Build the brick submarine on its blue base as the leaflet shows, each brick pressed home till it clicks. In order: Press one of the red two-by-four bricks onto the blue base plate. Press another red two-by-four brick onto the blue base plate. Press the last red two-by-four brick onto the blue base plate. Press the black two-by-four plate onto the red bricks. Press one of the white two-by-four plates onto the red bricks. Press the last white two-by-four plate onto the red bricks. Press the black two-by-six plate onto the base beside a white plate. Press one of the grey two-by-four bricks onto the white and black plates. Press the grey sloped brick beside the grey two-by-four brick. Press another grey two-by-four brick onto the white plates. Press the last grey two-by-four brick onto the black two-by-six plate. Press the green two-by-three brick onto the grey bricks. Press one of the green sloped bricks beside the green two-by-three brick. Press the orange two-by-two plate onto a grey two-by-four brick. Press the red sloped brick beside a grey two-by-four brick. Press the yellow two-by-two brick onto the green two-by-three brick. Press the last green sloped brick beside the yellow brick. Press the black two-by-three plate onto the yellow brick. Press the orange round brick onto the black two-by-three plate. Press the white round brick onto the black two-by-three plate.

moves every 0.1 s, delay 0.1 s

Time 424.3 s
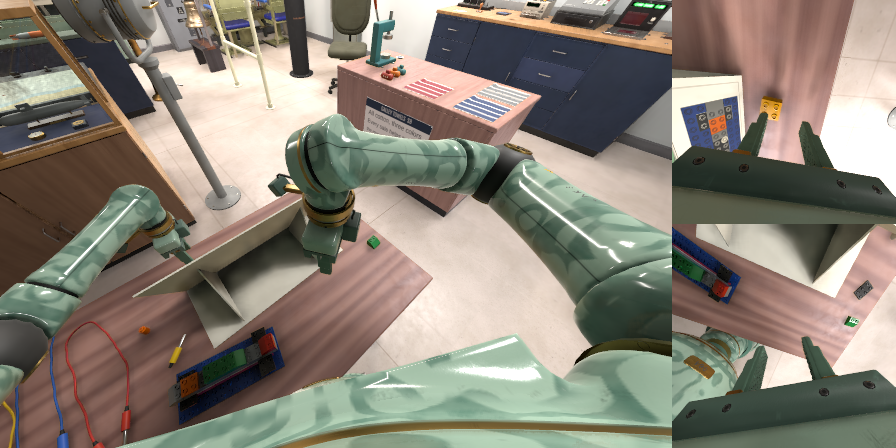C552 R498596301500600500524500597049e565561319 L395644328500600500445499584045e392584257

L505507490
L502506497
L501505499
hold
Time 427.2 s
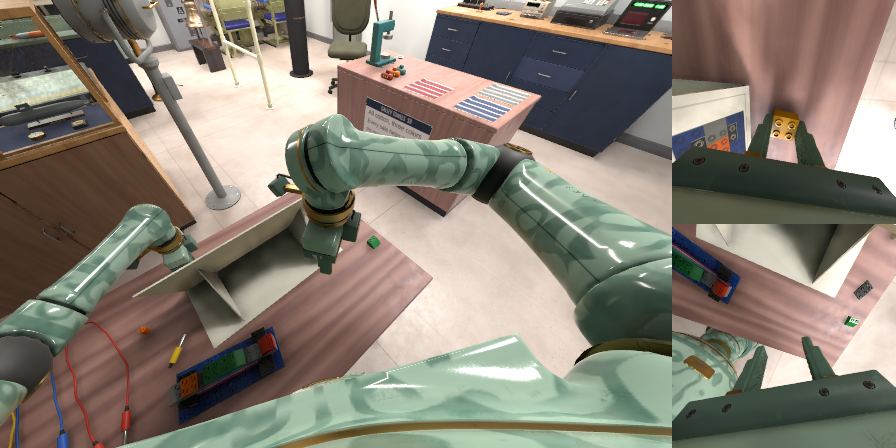C552 R498596301500600500524500597049e565561319 L397654324500600500445500584030e393588253

R515510505500515500500 L500490501
R523515508500517500500 L498481504
R529517510500517500500e534513489 L495476509
R534519512500517500500e539516485 L491477516
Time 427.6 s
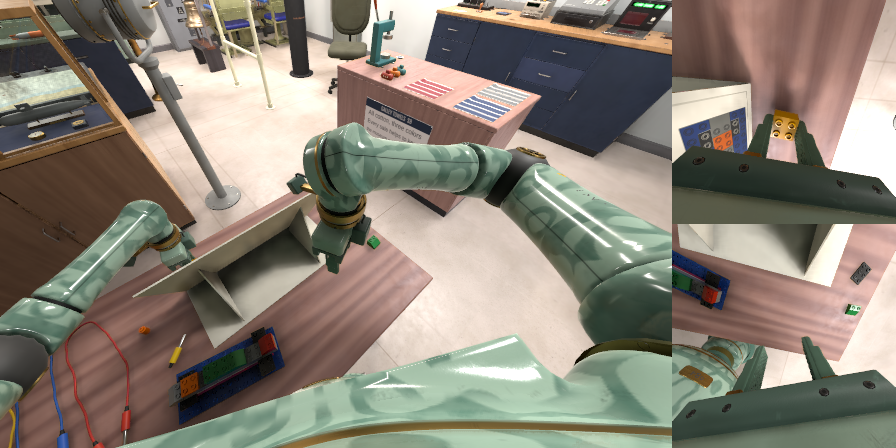C552 R504600303500600500540500592049e572563318 L396650325500600500445500584030e392587253

R538520513500517500500e542514482 L489483521
R539520514500517500500e542511479 L491492518
R539519514500518500500e540509476 L493498512
R539519514500517500500e538508474 L496500505
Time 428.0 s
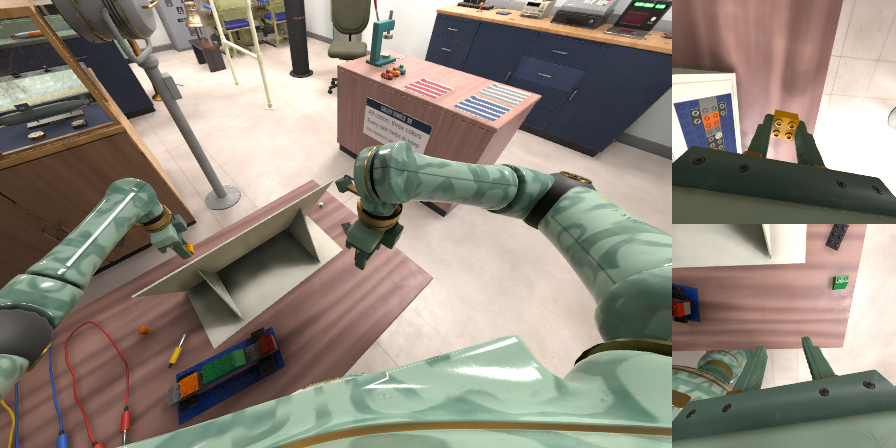C552 R520609309500600499562501578049e590569310 L392642333500600499445501584030e394582260

R538519513500517499500e534505475
R538520513500517499500 L500500500
R537522514501517500500
R536525513501517500500
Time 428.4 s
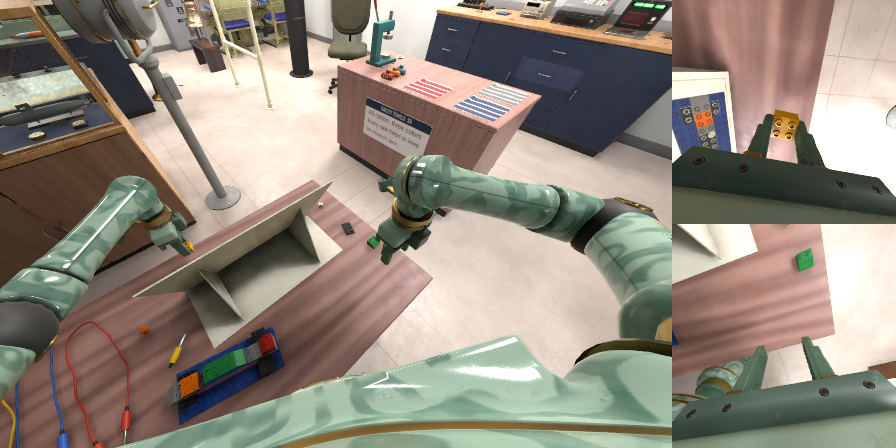C552 R536617315500600499581500559049e606571299 L391643334500600500445500584030e395581262

R534526512500517500500
R531530511500517500500
R527533510501517500500
R520530507501517500500
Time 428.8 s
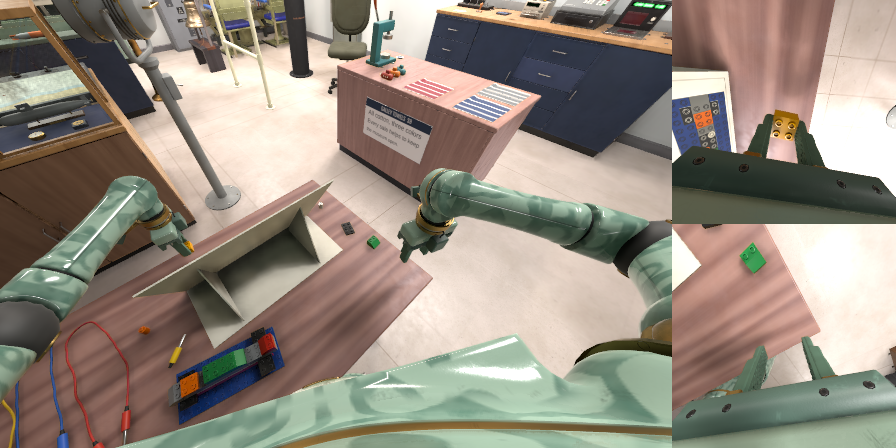C552 R553631321500600499594500533049e617572287 L391643334500600500445500584030e395581262

R513525504500517500500
R507518502500514500500
R503512501500509500500
R501506500500505499500
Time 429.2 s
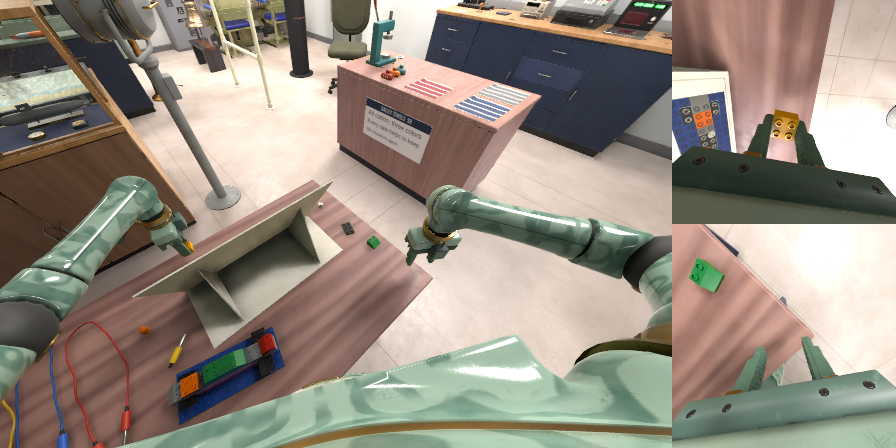C552 R558641323500600500599500511049e618574285 L391643334500600500445500584030e395581262

hold
hold
hold
hold
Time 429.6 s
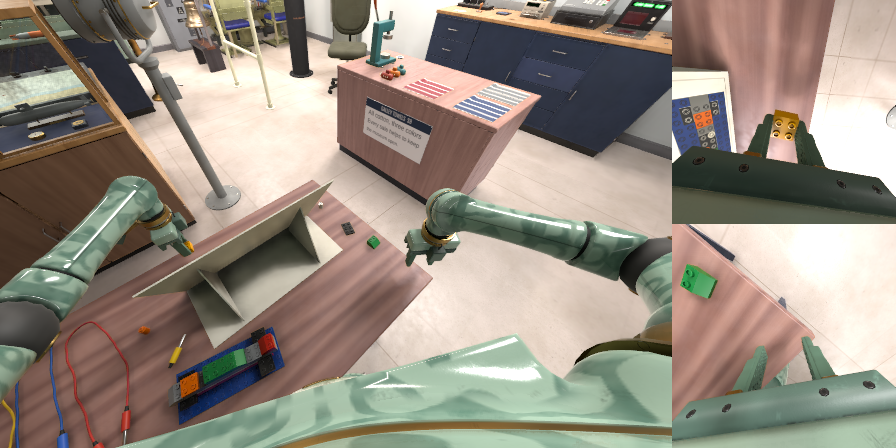C552 R558643323500600500600500509049e617574285 L391643334500600500445500584030e395581262

hold
R499499499
hold
R500499500
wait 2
B500500501
B501496508
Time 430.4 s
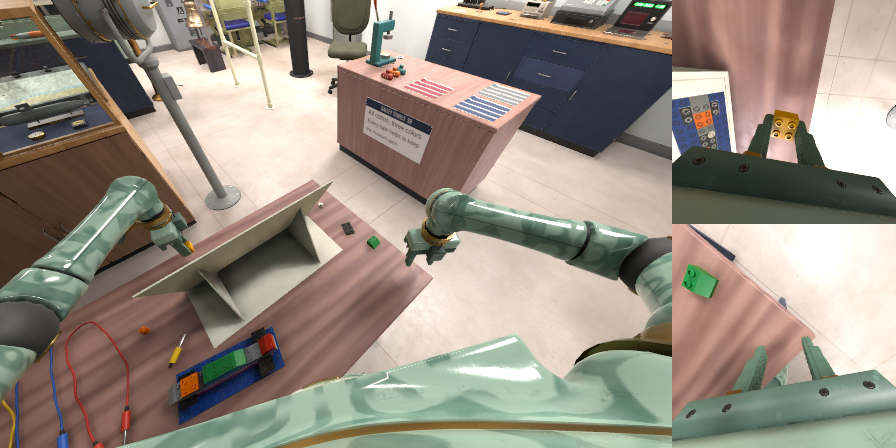C552 R558642323500600500600500509049e617574285 L391643334500600500445500584030e395581262

B503489523
B506481539
B508475552
B509470561
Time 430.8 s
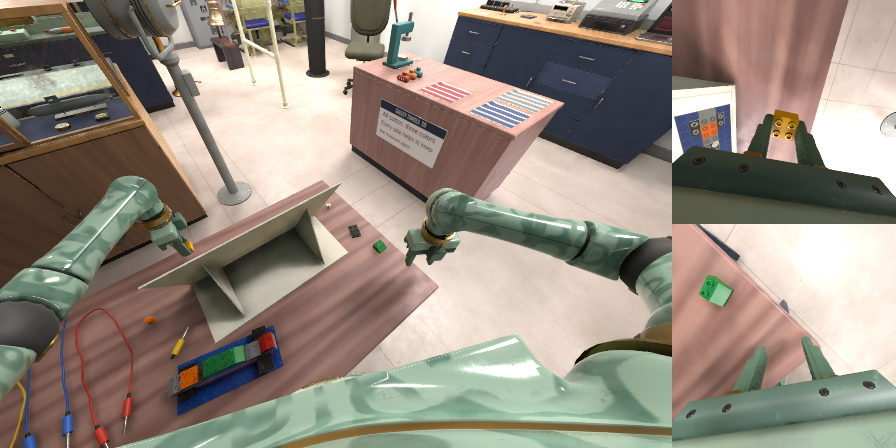C552 R558642323501600500600500509049e617574282 L391643334500600500445500584030e395581264

B510468567
B511467570
B510469567
B509472560
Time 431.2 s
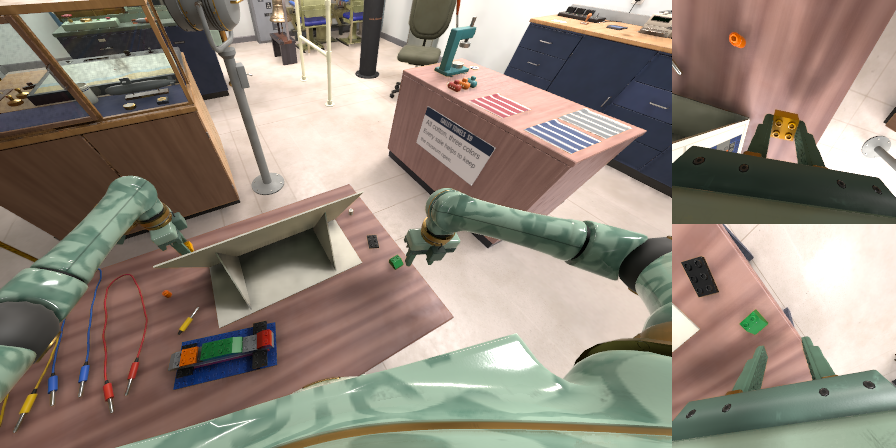C552 R558642323500600499600500509049e617574285 L391643334500600500445500584030e395581262

B507477549
B505483535
B503491519
B499495509
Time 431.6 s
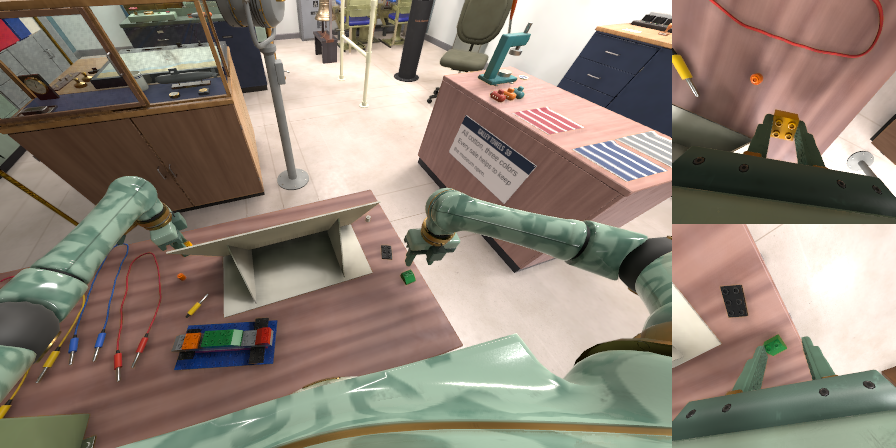C552 R558642323500600499600500509049e617574285 L391643334500600500445500584030e395581262

B491493513
B482487527
R502499497501500501500 B474480541
B469474551
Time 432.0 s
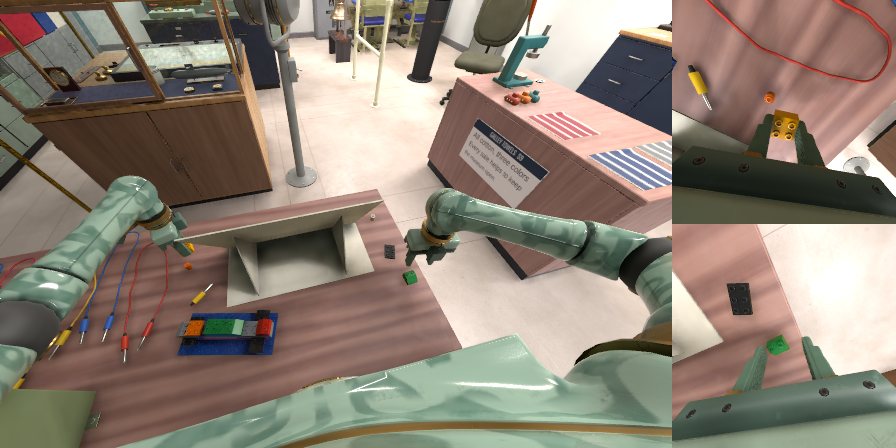C552 R558642323500600500600500509049e618574284 L391643334500600499445500584030e395581262

B466471555
B467472554
B470475549
B476480540
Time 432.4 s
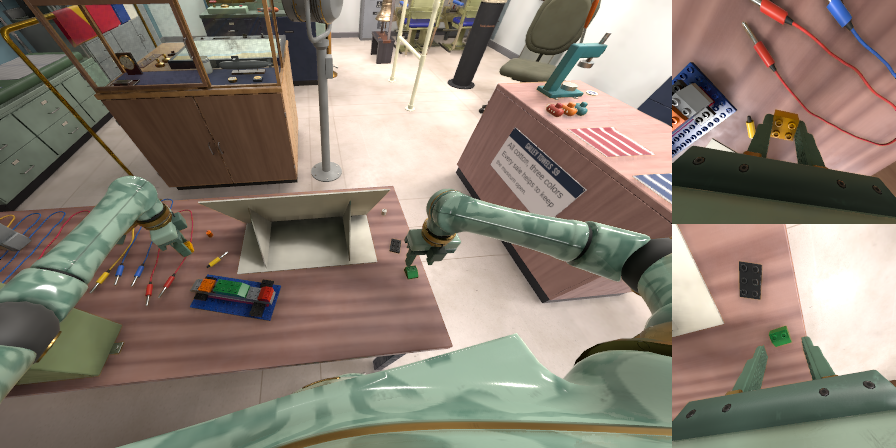C552 R558642323500600500600500509049e617574285 L391643334500600500445500584030e395581262

B483486527
B492494513
hold
hold
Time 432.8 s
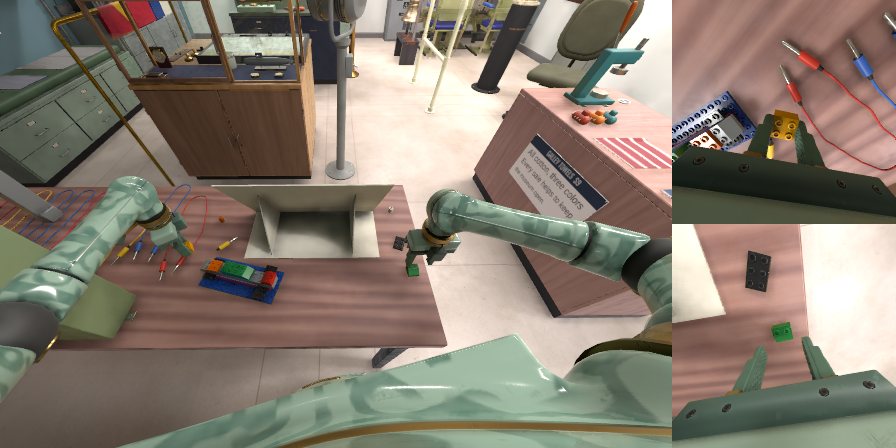C552 R558642323500600500600500509049e617574285 L391643334500600500445500584030e395581262

hold
hold
L504493494500507500500
L507487490500514500500
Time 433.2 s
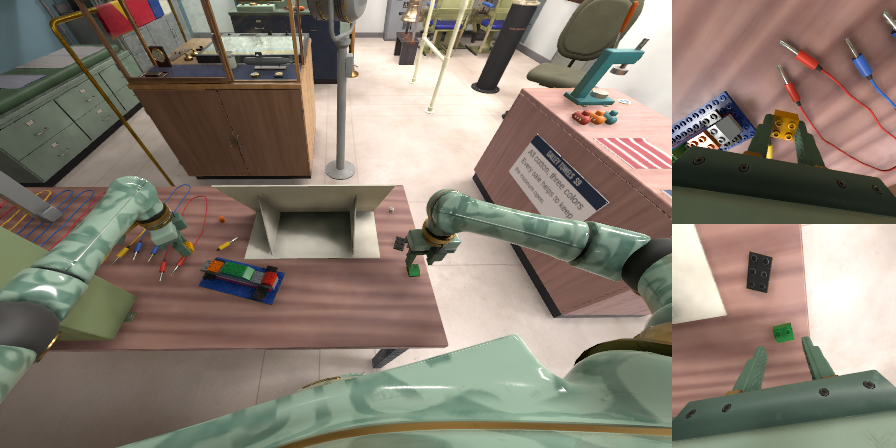C552 R558642323500600500600500509049e617574285 L392642334500600500449500586030e394581261

L513482485500517500500
L520480481500517500500
L527481478499516499500
L533483478499516499500
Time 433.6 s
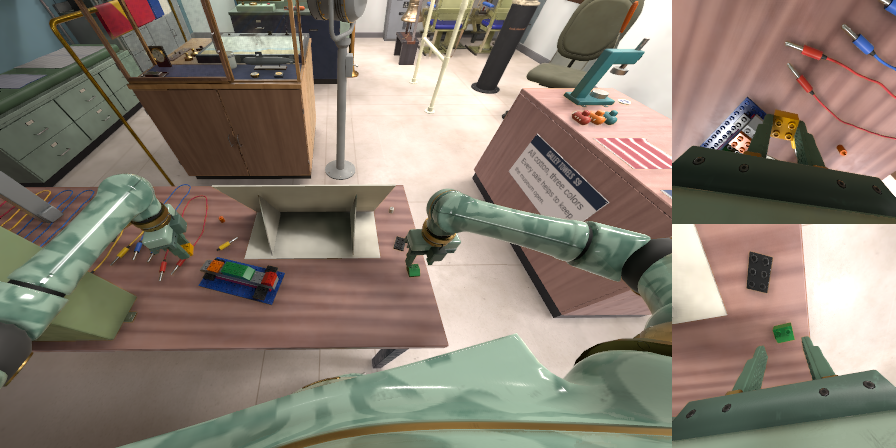C552 R558642323500600500600500509049e618574285 L400634326499600500472499596030e389582254

L536487479499516499500
L539491480499517499500
L541495483500517500500
L541498486500517500500
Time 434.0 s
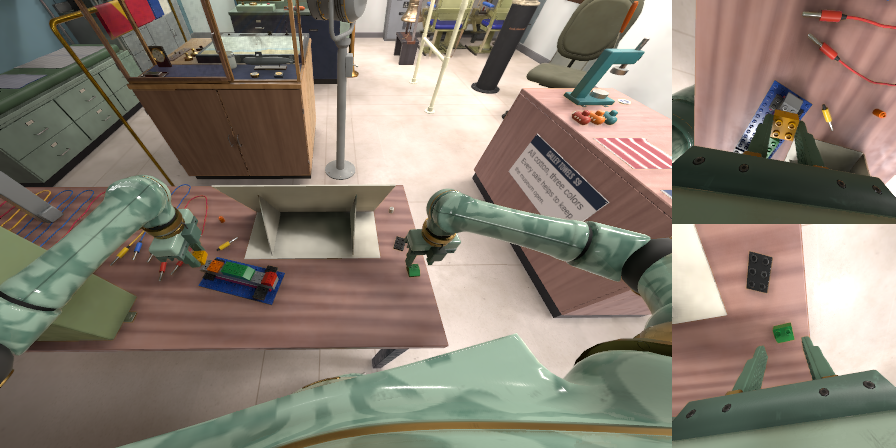C552 R558642323500600500600500509049e618574285 L417630318499600501496499600030e387583252

L535502492499517499500
L527505498499516499500
L517506503500513500500
L508506505501509500500
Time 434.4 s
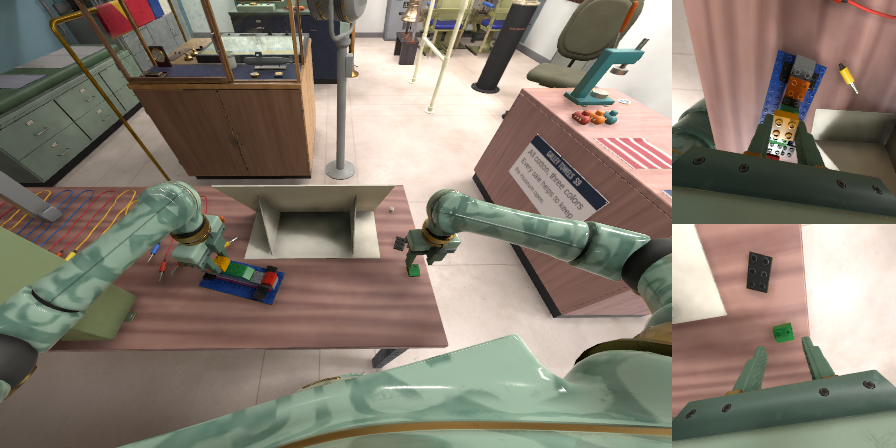C552 R558642323500600500600500509049e618574284 L429631316500600500520500598030e392585255

L503505503
L500504501500501500500
hold
L500501499
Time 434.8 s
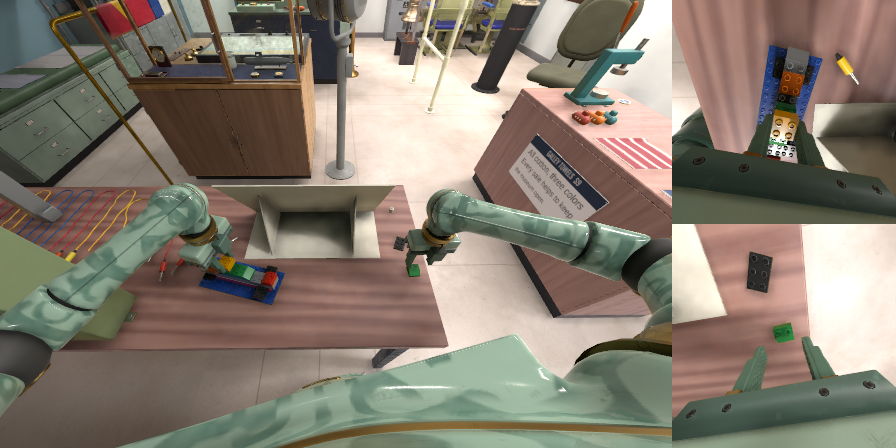C552 R558642323500600500600500509049e618574285 L429633318500600500524500597030e393586255

hold
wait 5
L499499500
hold
hold
